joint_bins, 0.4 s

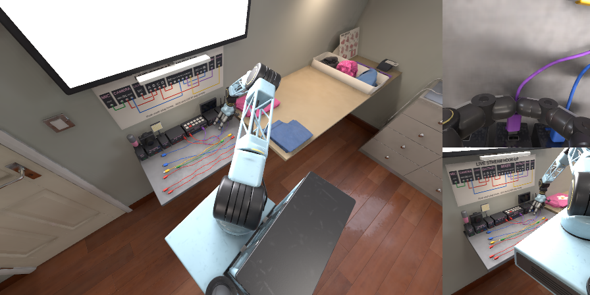R joints 63 73 27 70 -30 44 -115, 630 -583 26, 8 8 -99, 10 99 8, 0, tips 0 -12 158, 30 103 172, 0 9 160, -30 110 169. Torso joints 632. Base. Camera -9 150 994, 41 -42 -81, -72 -69 0

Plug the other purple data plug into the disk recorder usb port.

127 130 129 122 130 137 126 0 128 130 127 128 122 131 128 126 127 128 124 130 128 128 128 128
